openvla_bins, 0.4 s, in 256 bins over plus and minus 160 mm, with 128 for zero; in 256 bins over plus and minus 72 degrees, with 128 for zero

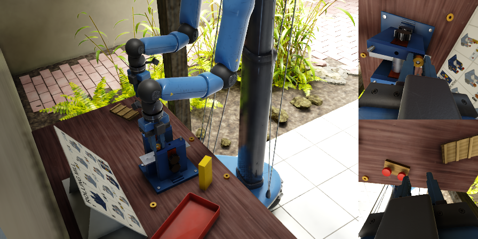R -160 -104 1525, 7 80 60, -74 -36 57, 35. L -76 89 1228, 7 80 60, -83 38 -41, 21. Base. Camera 1778, -7 -80 -60

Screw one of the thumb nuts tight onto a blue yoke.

128 128 128 128 128 128 94 128 128 128 134 195 179 44 128 128 128
